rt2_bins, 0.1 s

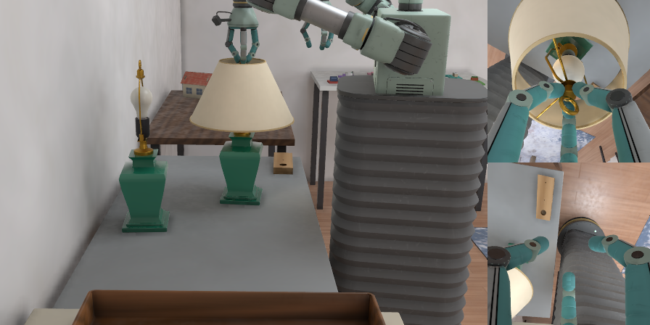R 285 -434 1171, 0 0 -100, -98 22 0, 56, tips 0 -36 146, 31 18 147, -31 18 147. L 493 -64 1165, 0 0 -100, 95 -30 0, 12, tips 0 14 146, 11 -8 146, -13 -7 146. Base. Camera 172 1752 1421, 16 -94 -30, -98 -17 1

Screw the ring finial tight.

0 128 128 128 128 128 128 154 128 128 128 128 128 128 128 128 128 128 128 128 128 128 86 255 128 126 127 127 129 127 129 128 128 128 128 128
